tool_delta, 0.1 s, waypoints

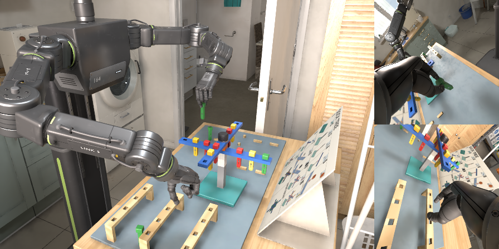R -17 487 601, 2 100 -1, 82 -1 57, 16, tips 13 19 104, 13 59 105, 5 36 62, -8 34 55, -18 33 50. L 52 398 1026, 0 100 1, 59 -1 81, 5, tips 13 -26 104, 13 -50 105, 6 -38 53, -8 -35 48, -18 -34 44. Base. Camera 1476, -1 43 91, 100 2 0

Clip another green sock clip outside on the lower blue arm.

R523445523500502475499t500501500i500500500m500500500r500500501l500500499 L482442477501500494495t501489497i502510497m500500500r500500500l500499499 B500500500
